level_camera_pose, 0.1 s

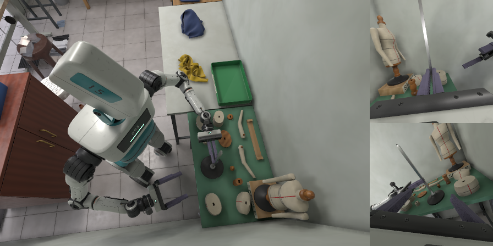R -34 1001 84, 89 18 42, 21 65 -73, 128. L 139 994 208, 15 1 -99, -99 1 -15, 7. Base. Camera 1950, -2 92 40, 100 2 0
R492750271589518542521565427128 L535748302515501401401501485007 B500500500

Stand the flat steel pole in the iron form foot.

L535753302516505401401501484000
